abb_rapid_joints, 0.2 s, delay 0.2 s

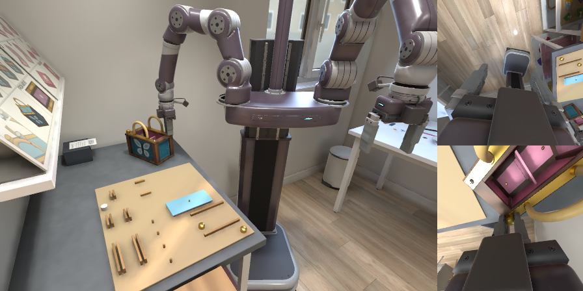R joints 117 17 55 90 -1 18 -54, -89 -478 138, 0 0 -100, -89 -46 0, 20. L joints -4 16 12 107 0 45 4, 426 163 325, 0 0 -100, 0 -100 0, 94. Torso joints 817. Base. Camera 923 -259 578, -89 2 -45, 1 100 1
T_ROB_R: MoveAbsJ [117.2,16.9,55.1,90.0,-0.6,18.0,-53.7], vmax, fine, tool0;
T_ROB_R: g_MoveTo 20.1;
T_ROB_L: MoveAbsJ [-3.8,16.5,12.0,106.7,0.0,44.9,3.8], vmax, fine, tool0;
T_ROB_L: g_MoveTo 94.0;
Set_torso [817.5];
Set_base [0.0,0.0,0.0];

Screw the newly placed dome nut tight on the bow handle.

T_ROB_R: MoveAbsJ [117.2,16.6,55.7,89.4,-0.7,18.6,-2.1], vmax, fine, tool0;
T_ROB_R: g_MoveTo 16.7;
T_ROB_L: MoveAbsJ [-3.8,16.6,11.8,106.9,0.0,44.8,3.8], vmax, fine, tool0;
Set_base [0.0,0.1,0.0];
